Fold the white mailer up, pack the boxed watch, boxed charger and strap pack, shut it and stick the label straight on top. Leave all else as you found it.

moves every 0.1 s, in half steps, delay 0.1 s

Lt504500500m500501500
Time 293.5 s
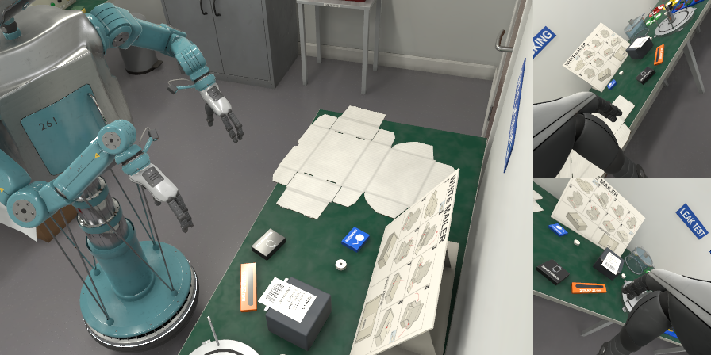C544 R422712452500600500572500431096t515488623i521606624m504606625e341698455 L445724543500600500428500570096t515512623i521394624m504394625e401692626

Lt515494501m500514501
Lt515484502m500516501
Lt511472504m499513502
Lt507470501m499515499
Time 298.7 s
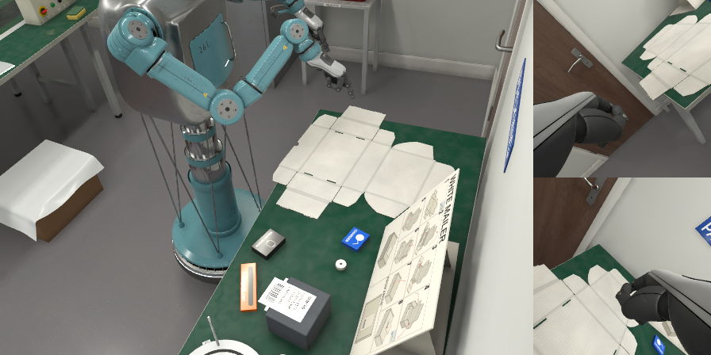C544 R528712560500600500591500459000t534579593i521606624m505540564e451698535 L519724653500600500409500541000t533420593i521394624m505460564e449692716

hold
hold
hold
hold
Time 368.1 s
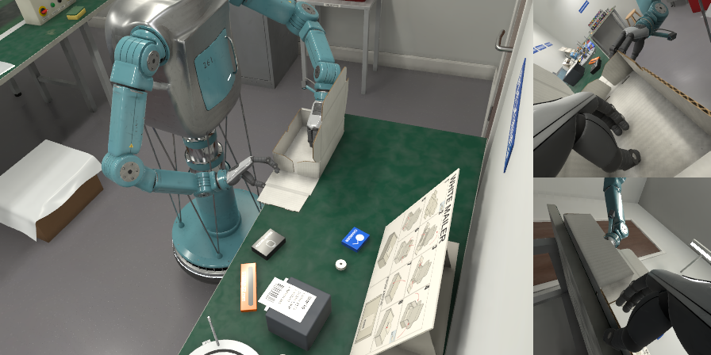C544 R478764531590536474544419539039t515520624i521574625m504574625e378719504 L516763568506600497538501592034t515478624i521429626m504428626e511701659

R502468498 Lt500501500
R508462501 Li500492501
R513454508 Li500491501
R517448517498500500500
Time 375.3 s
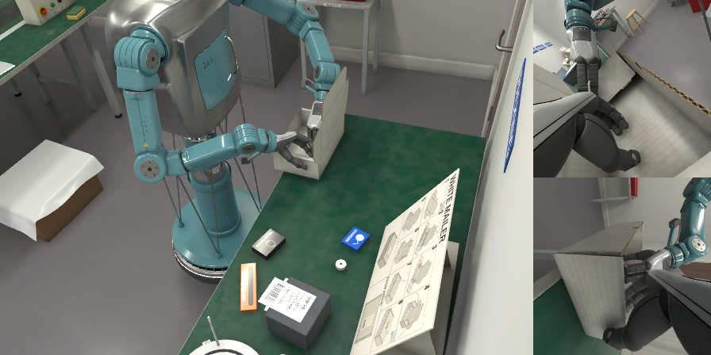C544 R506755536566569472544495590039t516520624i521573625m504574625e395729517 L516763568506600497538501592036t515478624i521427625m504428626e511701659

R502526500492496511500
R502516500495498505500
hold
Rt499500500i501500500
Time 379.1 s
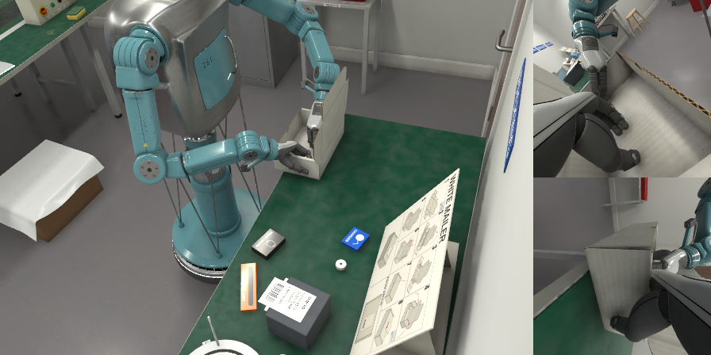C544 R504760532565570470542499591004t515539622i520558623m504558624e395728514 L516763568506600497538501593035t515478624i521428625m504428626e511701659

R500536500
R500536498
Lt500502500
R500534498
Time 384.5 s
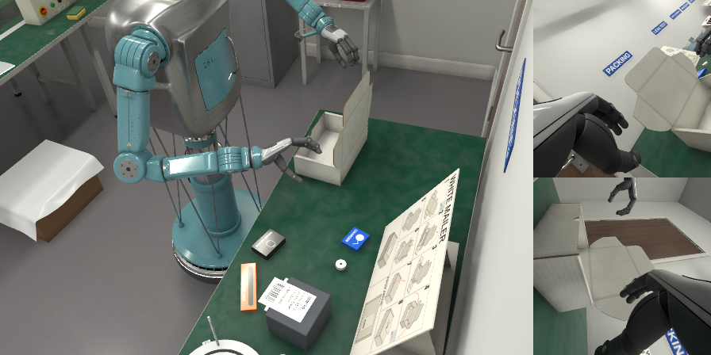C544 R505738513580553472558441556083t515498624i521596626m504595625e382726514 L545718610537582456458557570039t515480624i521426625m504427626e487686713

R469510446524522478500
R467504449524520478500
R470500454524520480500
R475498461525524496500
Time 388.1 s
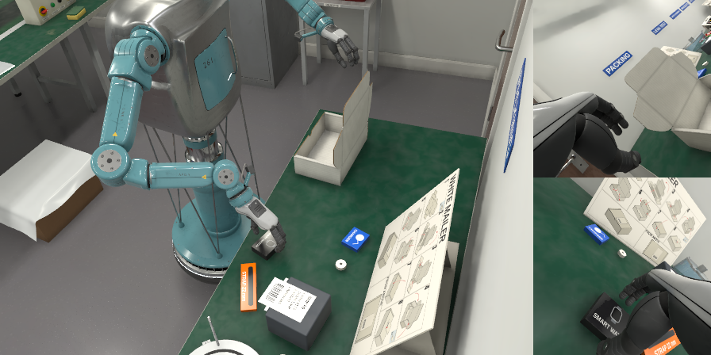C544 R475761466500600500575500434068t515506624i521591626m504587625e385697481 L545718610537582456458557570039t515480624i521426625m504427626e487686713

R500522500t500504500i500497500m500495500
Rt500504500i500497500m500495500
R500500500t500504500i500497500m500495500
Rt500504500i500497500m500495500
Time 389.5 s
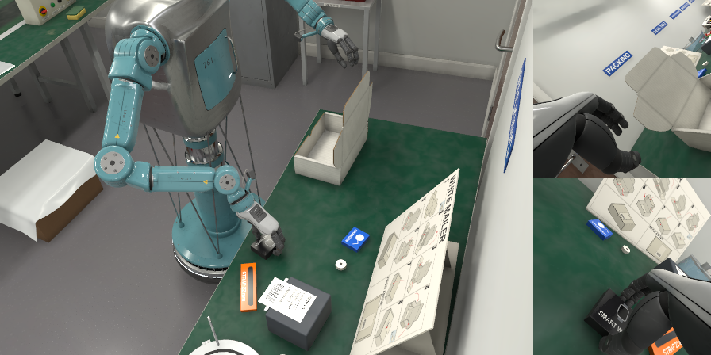C544 R475764466500600500575500434055t515509624i521578626m504580625e385698482 L545718610537582456458557570039t515480624i521426625m504427626e487686713

R500432500t501516499i500492499m500495499
R505398507t501515499
R510394522t501516498i500489498m500494499
R524418545500496500500
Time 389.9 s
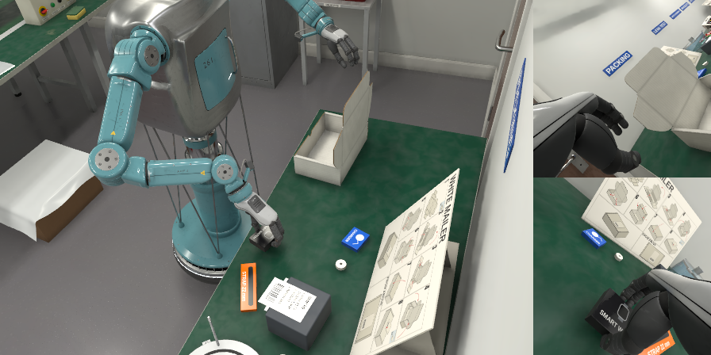C544 R475749467500600500575500434052t515512624i521579626m504579625e384691478 L545717609537582456458557570039t515480624i521426625m504427626e487686713

R540454572500488500500
R550482593502484500500
R555494600502484500500
R555498600500486500500e571548525
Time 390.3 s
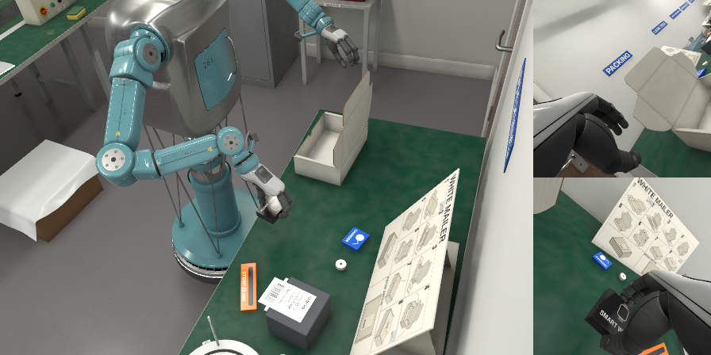C544 R484740483500600500580500440051t515512624i521578625m504578625e394699481 L545718610537582456458557570039t515480624i521426625m504427626e487686713

R555500600500486500500
R555500600500486500500
R555500600500484500500
R555500598500488498500
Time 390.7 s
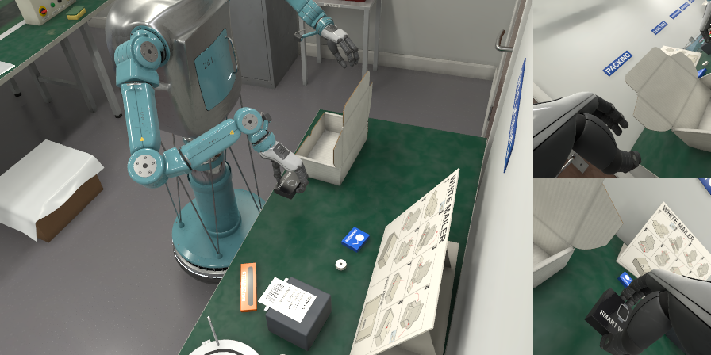C544 R495740504500600500586500449051t515512624i521578625m504578625e410708488 L545717609537582456458557570039t515480624i521426625m504427626e487686713

R556500596502492498500
R558500596
R560500596e584514562
R560500596e583506566
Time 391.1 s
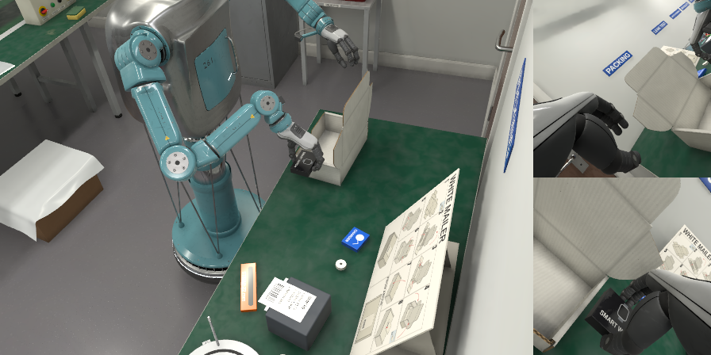C544 R507740524500600501588500453051t515512624i521578625m504578625e427713500 L545717609537582456458557570039t515480624i521426625m504427626e487686713

R560500594e579502569
R557514588e566502571
R551538576
R539566554
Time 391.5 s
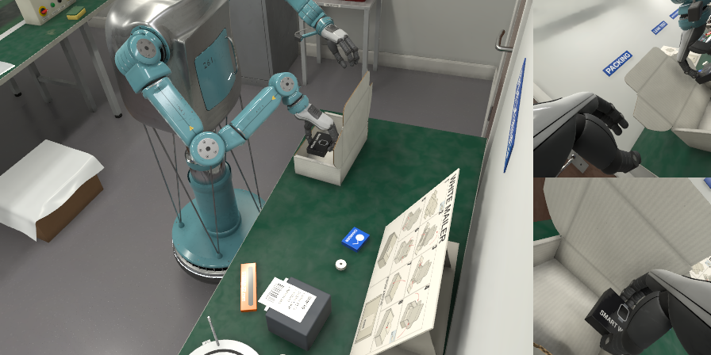C544 R520742543500600500588500453051t515512624i521578625m504578625e441713515 L545718610537582456458557570039t515480624i521426625m504427626e487686713

R522584524
R508586503
R503572496
R500548498
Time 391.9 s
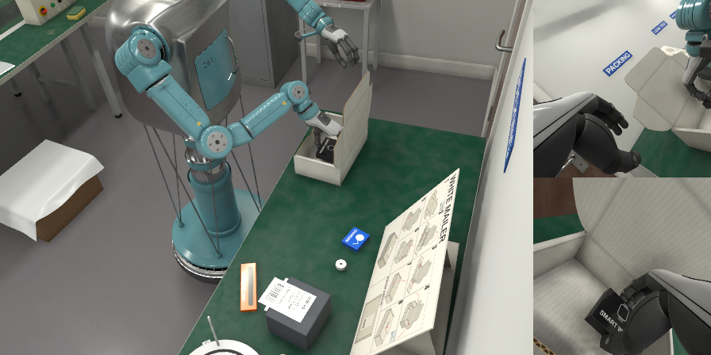C544 R524759548500600500588500453051t515512624i521578625m504578625e440717520 L545718609537582456458557570039t515480624i521426625m504427626e487686713

hold
R500504498
hold
hold
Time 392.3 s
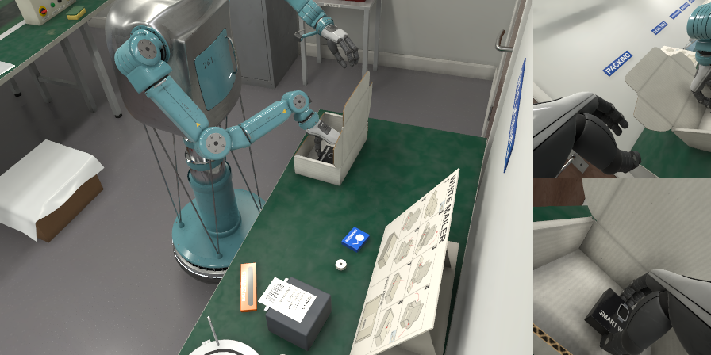C544 R524763548500600501588500453051t515512624i521578625m504578625e439718521 L545717610537582456458557570039t515480624i521426625m504427626e487686713

R500500500498500500500t501512499i499492499m500496499
R500498500t500504500i500497500m500499500
R500496500t500499500i500501500m500501500
R500488500t500499500i500501500m500501500
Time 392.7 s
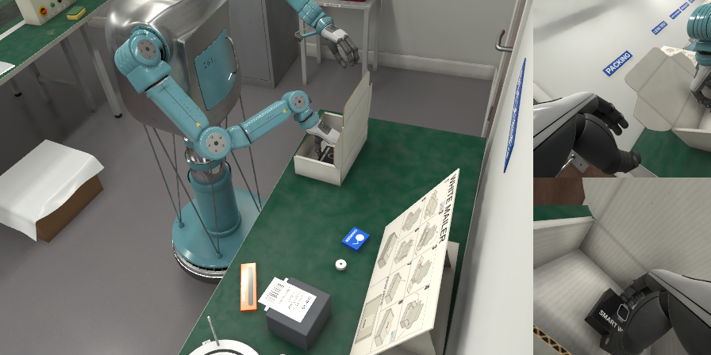C544 R524763548500600500588499453053t515511624i521578625m504579625e440717521 L545718610537582456458557570039t515480624i521426625m504427626e487686713

R498452500500504500500t500499500i500502500m500502500e512486488
R494414499500506500500t500498500i500502500m500503500
R484400485500508500500t500495500i500507500m500506500
R473412469500508502500t500490500i500512500m500511500
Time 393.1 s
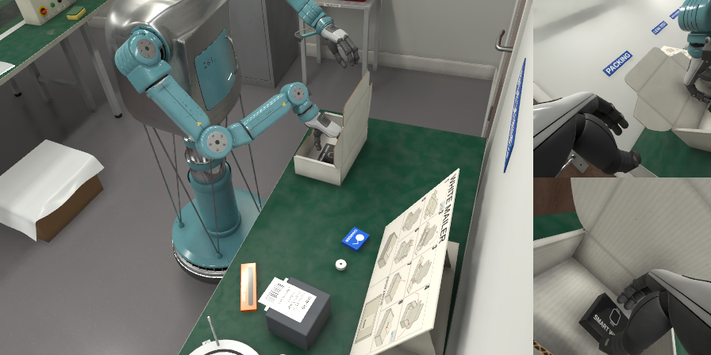C544 R524753548501600500587499451056t515510624i521580625m504581625e442715519 L545717610537582456458557570039t515480624i521426625m504427626e487686713

R460444442500508502500t500493500m500510500
R447474421500510502500
R440494408500510500500e437500432
R440500408500508500500
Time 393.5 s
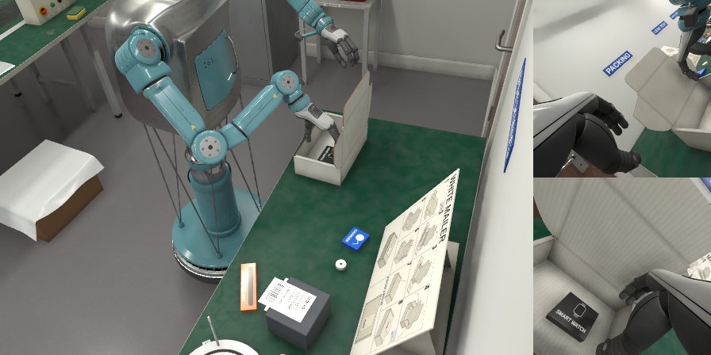C544 R514740534500600500583500445076t515501624i521592625m504592625e433714507 L545718610537582456458557570039t515480624i521426625m504427626e487686713

R442502408500508502500
R446500407500508502500
R451500404500508500500
R458500399500508500500
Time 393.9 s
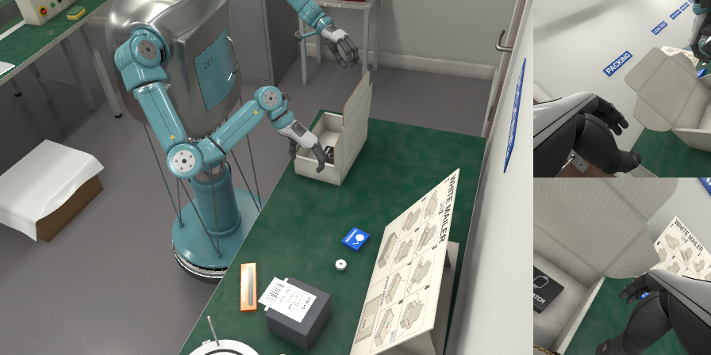C544 R502740515500600500580500440076t515501624i521592625m504592625e418712494 L545718610537582456458557570039t515480624i521426625m504427626e487686713

R464500396500508500500e438468450
R476500396500508500500e449464456
R504500401500506500500
R535498409500504502500
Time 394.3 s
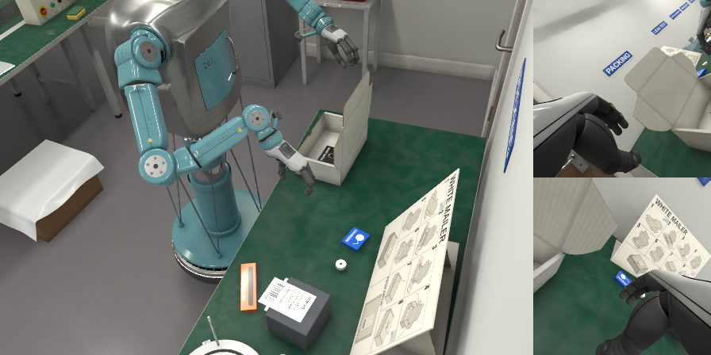C544 R496740496501600500577499436077t515501624i521592625m504592625e409707487 L545718610537582456458557570039t515480624i521426625m504427626e487686713

R567498425
R588498441
R597496449
R596496451
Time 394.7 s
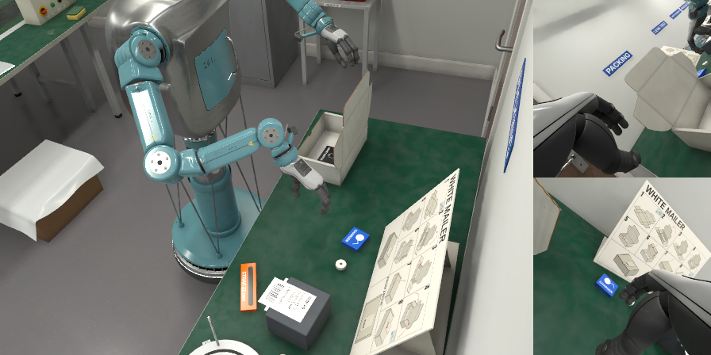C544 R508740479499600500576501435077t515501624i521592625m504592625e417703487 L545718610537582456458557570039t515480624i521426625m504427626e487686713

R596498451
R594506454
R576536465498500498500
R551562477
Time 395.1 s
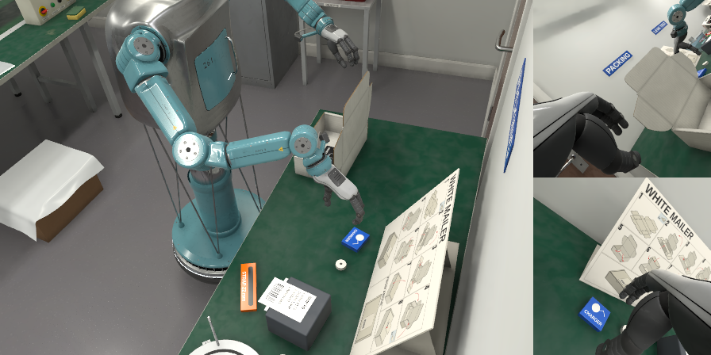C544 R530741467499600501576501435077t515501624i521592625m504592625e441697494 L545718610537582456458557570039t515480624i521426625m504427626e487686713

R525550488
hold
R502502502
hold
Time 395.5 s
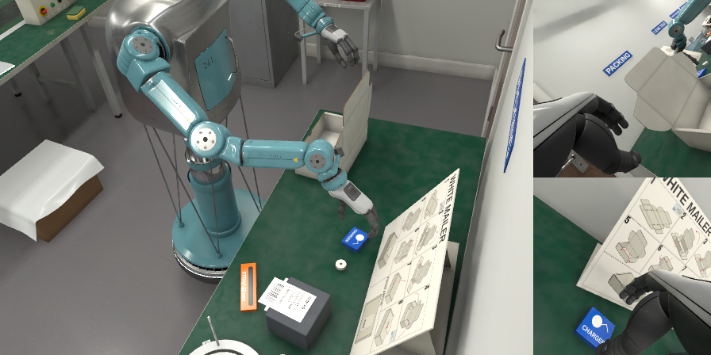C544 R534748465500600500576500435077t515501624i521592625m504592625e445696498 L545717609537582456458557570039t515480624i521426625m504427626e487686713

hold
hold
R500528502t500503500i500497500m500497500
R497552504t500505500i500495500m500495500
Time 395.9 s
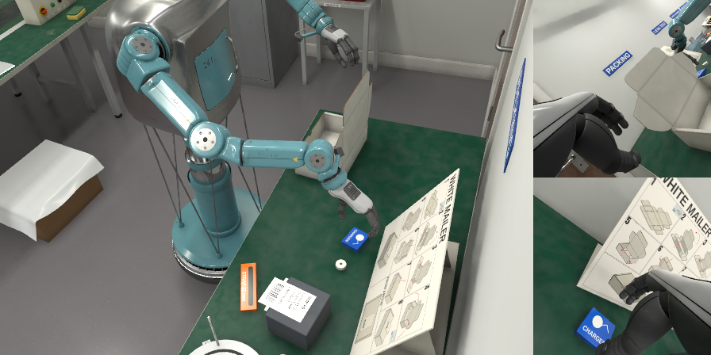C544 R534749465500600500576500435076t515501624i521592625m504592625e445697498 L545717610537582456458557570039t515480624i521426625m504427626e487686713

R495560503t500505500i500495500
R498550500t500505500i500495500m500495500
R500544500t500505500i500495500m500495500
R502536500t500504500i500495500m500495500
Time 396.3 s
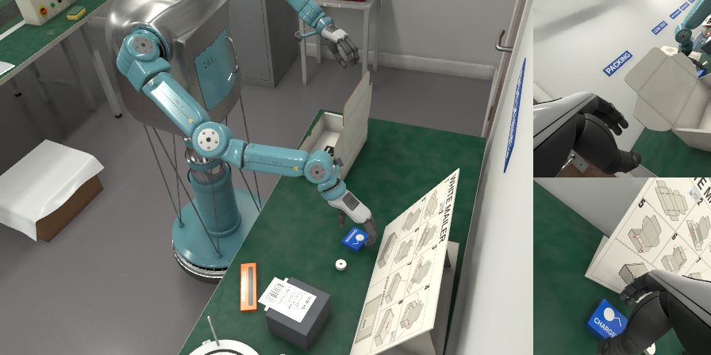C544 R534760466500600500576500435064t515507624i521586625m504586625e447699502 L545717610537582456458557570039t515480624i521426625m504427626e487686713

R500522500t500504500i500495500m500495500
Rt500504500i500495500m500495500
Rt500504500i500495500m500495500
Rt500504500i500495500m500495500
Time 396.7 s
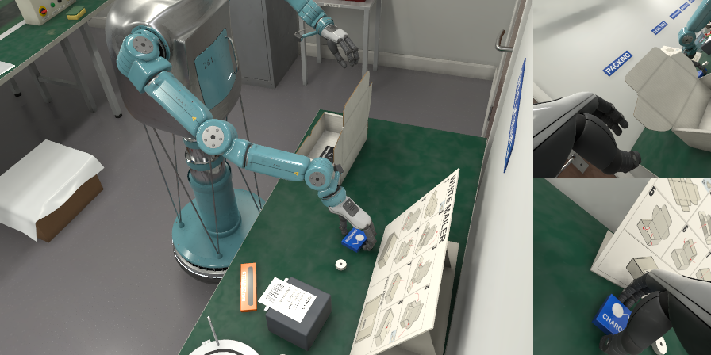C544 R534764466500600500576500435055t515511624i521580625m504582625e448699503 L545717610537582456458557570039t515480624i521426625m504427626e487686713

Rt500504500i500495500m500495500
Rt500504500i500495500m500495500
Rt500499500i500495500m500495500
Rt500503500i500498500m500499500
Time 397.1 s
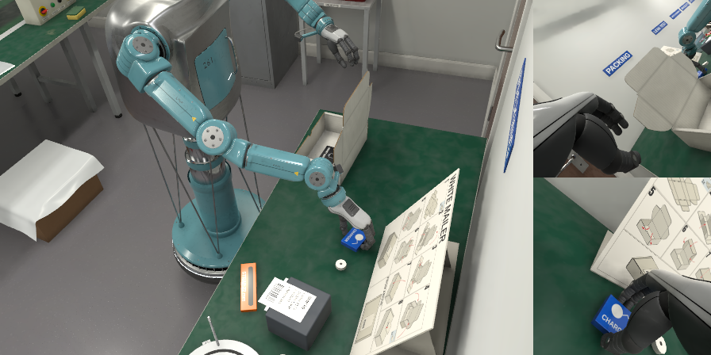C544 R534764466500600500576500435048t515513625i521576626m504576626e448699503 L545718610537582456458557570039t515480624i521426625m504427626e487686713

Rt500510499i500495499m500498499
Rt501516498i500493499m500497499
Rt501516498i499491498
Rt501516498i499489498m500494499
hold
R500476500
